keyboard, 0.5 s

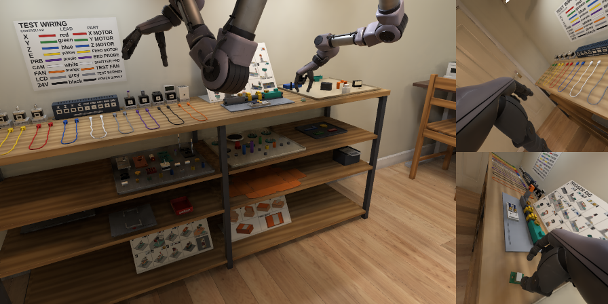R 359 328 1518, -3 100 1, -96 -3 29, 19, tips 15 23 125, 23 70 126, 5 43 74, -11 40 67, -27 38 60. L -259 96 984, -24 97 -7, 97 25 6, 96, tips 15 12 123, 26 -105 124, 5 -106 125, -16 -106 122, -40 -102 103. Base. Camera 1236, -2 39 92, 100 5 0

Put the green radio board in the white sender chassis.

R> d5 f8 w1 e1 x1
